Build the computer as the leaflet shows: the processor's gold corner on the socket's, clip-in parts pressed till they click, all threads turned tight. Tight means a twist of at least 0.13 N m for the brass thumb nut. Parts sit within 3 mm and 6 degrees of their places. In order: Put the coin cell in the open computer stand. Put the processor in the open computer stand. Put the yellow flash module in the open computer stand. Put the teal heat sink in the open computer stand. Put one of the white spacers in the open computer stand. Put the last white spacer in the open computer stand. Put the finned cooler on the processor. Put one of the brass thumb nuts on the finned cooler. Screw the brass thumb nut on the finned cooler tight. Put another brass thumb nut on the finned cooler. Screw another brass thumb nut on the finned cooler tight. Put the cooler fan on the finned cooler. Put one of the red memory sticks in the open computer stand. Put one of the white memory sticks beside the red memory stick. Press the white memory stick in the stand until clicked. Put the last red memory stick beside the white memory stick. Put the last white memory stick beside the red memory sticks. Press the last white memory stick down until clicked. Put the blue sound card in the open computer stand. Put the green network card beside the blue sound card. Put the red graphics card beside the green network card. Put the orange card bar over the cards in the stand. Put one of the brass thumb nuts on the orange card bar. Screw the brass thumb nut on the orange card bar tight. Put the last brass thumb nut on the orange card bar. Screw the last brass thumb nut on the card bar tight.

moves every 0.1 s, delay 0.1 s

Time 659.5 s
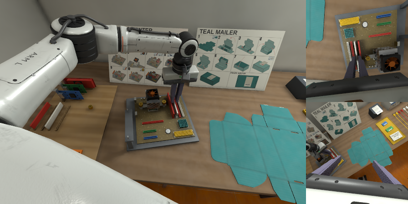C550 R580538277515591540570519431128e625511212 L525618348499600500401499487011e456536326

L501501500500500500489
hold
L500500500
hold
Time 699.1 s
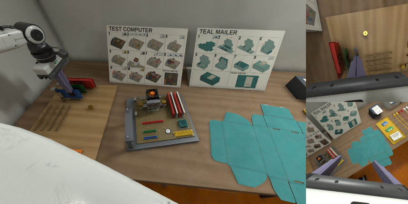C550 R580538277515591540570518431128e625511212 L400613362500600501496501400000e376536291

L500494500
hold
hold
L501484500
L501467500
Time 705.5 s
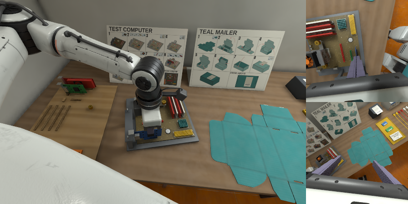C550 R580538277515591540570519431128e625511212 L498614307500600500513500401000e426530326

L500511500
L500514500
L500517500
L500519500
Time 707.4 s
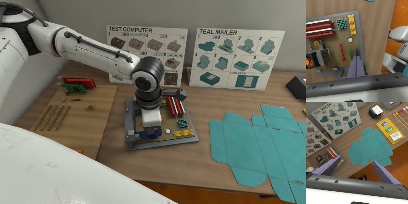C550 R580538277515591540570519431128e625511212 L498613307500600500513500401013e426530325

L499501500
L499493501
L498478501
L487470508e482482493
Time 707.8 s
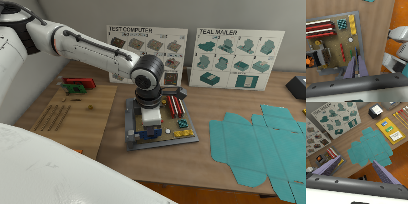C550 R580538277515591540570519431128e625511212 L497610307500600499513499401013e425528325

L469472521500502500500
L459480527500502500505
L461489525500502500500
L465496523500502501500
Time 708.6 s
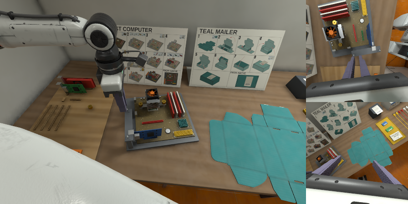C550 R580538277515591540570519431128e625511212 L468598327500600499508499400018e393527309

L453500531501503500500
L452500532500503501500
L452500533500502501500
L452501532501502501500
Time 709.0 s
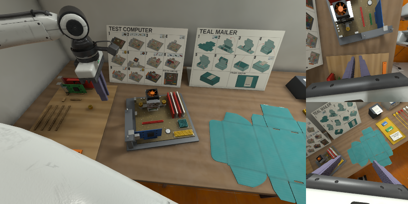C550 R580538277515591540570519431128e625511212 L450598339501600499504499400018e385530302

L452501531501502501500
L453500531501502501500
L456500530501503501500
L459502527
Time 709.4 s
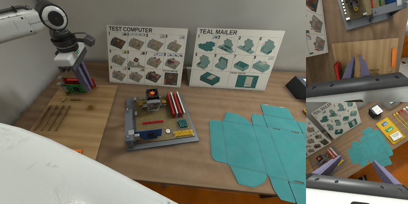C550 R580538277515591540570519431128e625511212 L427598355500600500501500400018e380533296

L463503524500502500500
L465503524500502500500e504497504
L465505524501502501500e505496507
L467510523
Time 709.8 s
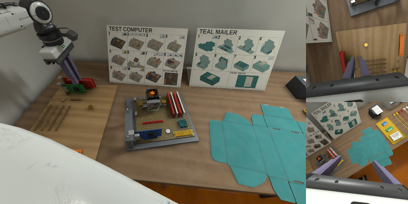C550 R580538277515591540570519431128e625511212 L412600364501600499498499400018e381533297

L472518519501501501500
L481517513
L492509506
hold
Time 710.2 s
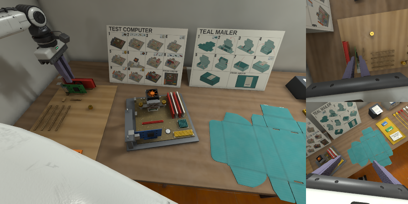C550 R580538277515591540570519431128e625511212 L400606372500600499497499400018e383533300

hold
hold
L500511500500501500500
L500521501
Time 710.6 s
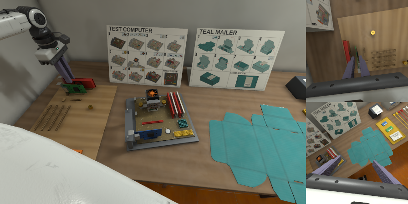C550 R580538277515591540570519431128e625511212 L400607373500600500497500400018e383533300

L500524501
L500521500
L500512500
L500504500
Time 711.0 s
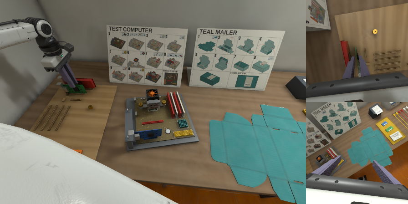C550 R580538277515591540570519431128e625511212 L400616373500600499496499400018e384535301

hold
L500500500501500500483
L500500500
L500500500500500500500
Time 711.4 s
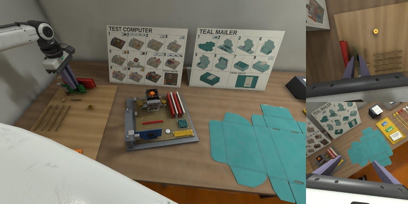C550 R580538277515591540570519431128e625511212 L400617373500600501496500400018e384535301

hold
hold
hold
hold
hold
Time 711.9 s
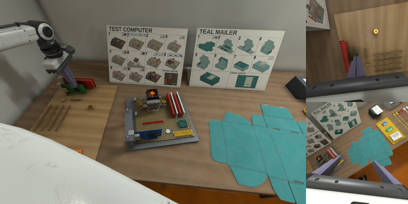C550 R580538277515591540570519431128e625511212 L400617373500600500496500400001e384535301

L500498500
L500487500
L500478500
L500483500
L500494499
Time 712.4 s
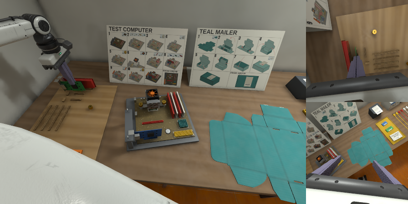C550 R580538277515591540570519431128e625511212 L400610373500600500496500400001e383534300

L500499500
hold
L501497500
L501484500
L500469500
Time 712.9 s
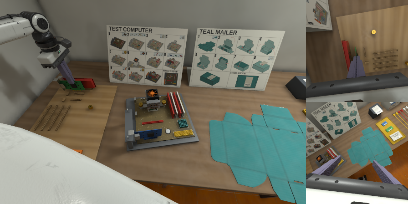C550 R580538277515591540570519431128e625511212 L400609373500600500496500400001e383534300

L500456500
L500448500e502487500
L503447499e504485503
L506450496
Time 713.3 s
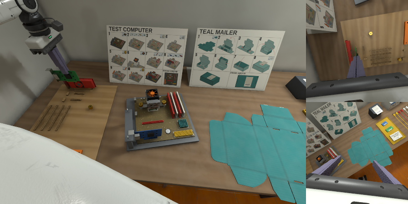C550 R580538277515591540570518431128e625511212 L400592373500600501496501400001e383531300

L513460491499499500500
L523471487
L534483481500499500500
L542491476500498500500
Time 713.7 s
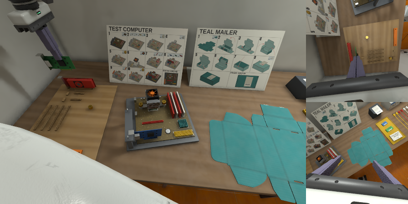C550 R580538277515591540570518431128e625511212 L408573368500600500497500400001e384526300

L546496473500497500500
L548500471499497500500
L549501470499498499500e503496503
L550501471499498499500e506494506
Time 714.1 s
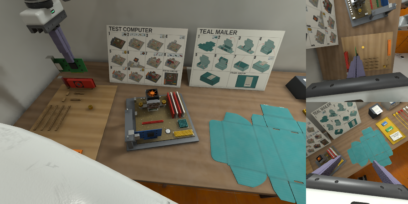C550 R580538277515591540570518431128e625511212 L428572356499600501501501400001e384526300

L550501471499497499500e509493509
L550501471e513491512
L550500471499498499500
L551500471499497499500
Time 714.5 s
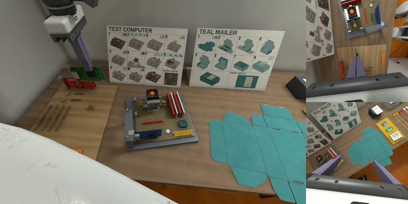C550 R580538277515591539570518431128e625511212 L446572345499600501503501400001e387523303

L550501471
L550501471499498499500e527486518
L550500471499497499500e531484518
L550500471e535485518
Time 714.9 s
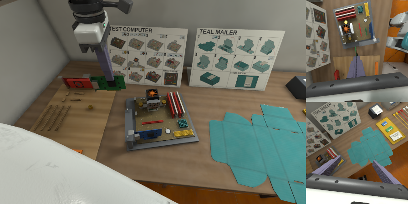C550 R580538277515591540570518431128e625511212 L470572331499600500508500400001e401516313

L549502472500498499500e537486517
L546504474500498499500
L538510478499498499500
L529518483
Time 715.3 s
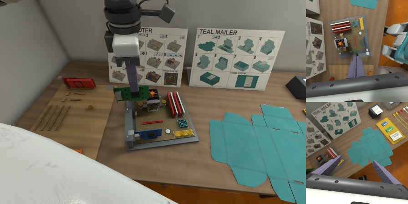C550 R580538277515591540570518431128e625511212 L490573319500600500511501401001e417512319

L519525489500499499500
L512531493
L506536497e506512505
L502541499e503513504
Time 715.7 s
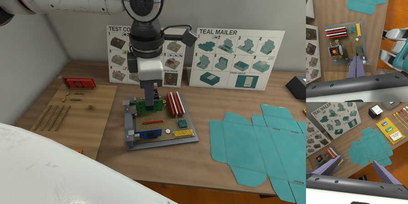C550 R580538277515591540570518431128e625511212 L498585314500600500512500401001e423516322

L500543500e502519505
L500542500e503520505
L500536500
L500528500500500500500
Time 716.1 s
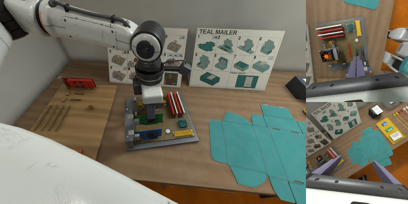C550 R580538277515591540570519431128e625511212 L498603314500600500512500401001e425523324

L500515500
L500505500
hold
hold
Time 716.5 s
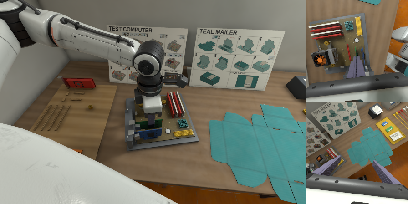C550 R580538277515591540570519431128e625511212 L498609314500600500512500401001e425525325

L498501500500500498500
L497503500500500497500
L496504499500500497500
L496504500501500497500
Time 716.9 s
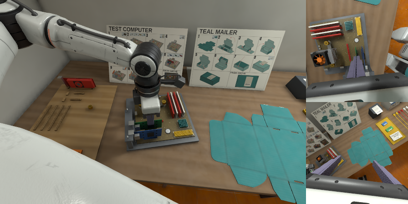C550 R580538277515591540570519431128e625511212 L497610314503600500512500401001e422527324

L497506500
L498507500
L498505499
L496501499
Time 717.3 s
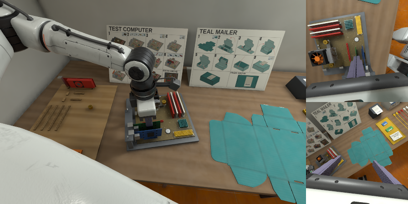C550 R580538277515591540570519431128e625511212 L496612314505600501512500401001e420528324

hold
hold
L497502500499500502500
L498503500499500504500
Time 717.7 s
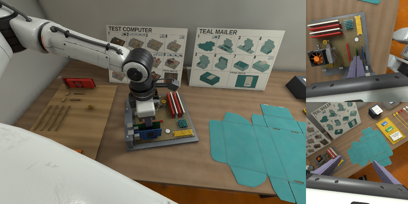C550 R580538277515591540570519431128e625511212 L496612314506600501512500401001e420528324

L499503500500500505500
L500504500500500504500
L501503500
L501503500500500501500
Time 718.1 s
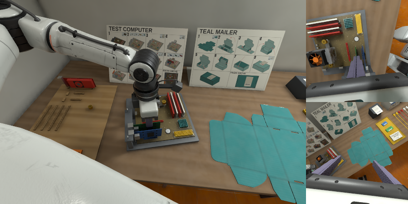C550 R580538277515591540570519431128e625511212 L496613314501600500513500401001e423528325

hold
hold
hold
L500505500500500500500
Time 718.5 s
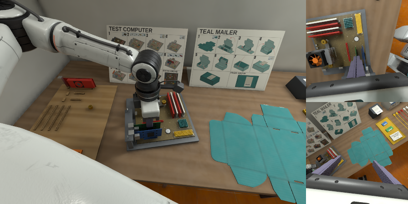C550 R580538277515591540570519431128e625511212 L497614314500600500513500401001e424528325

L500508500
L500510500
L500513500
L500516500
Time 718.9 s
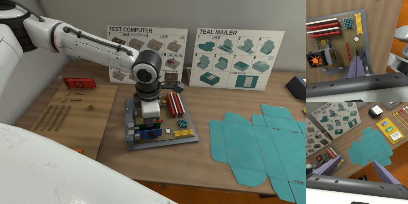C549 R580538277515591540570519431128e625511212 L497614315500600501513501401001e425528325

L500518500
L500518500
L500517500
L500513500
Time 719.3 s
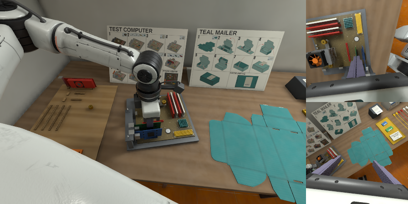C549 R580538277515591540570519431128e626511213 L497614315500600501513501401001e425529326

L500508500
L500502500e498499500
L500498500e500494499
L500497500e501495499
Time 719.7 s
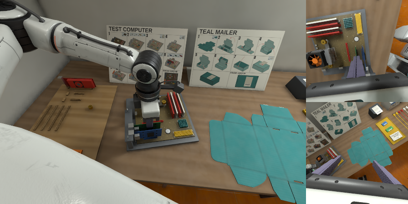C550 R580538277515591540570519431128e625511212 L497614314500600500513500401001e425528325

Le499499500
hold
hold
L500497500500500500512
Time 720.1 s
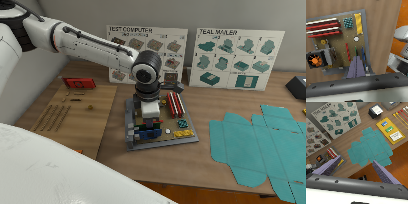C550 R580538277515591540570518431128e625511212 L497614314500600500513500401001e425528325

hold
hold
hold
hold
hold
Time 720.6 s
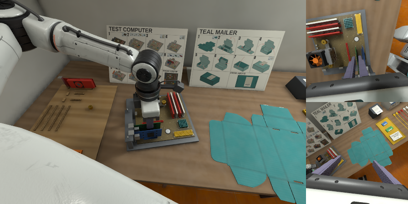C550 R580538277515591540570519431128e625511212 L497613314500600500513500401013e425528325

L500498500
L499485501
L494472504500500500519
L478470515500501500500
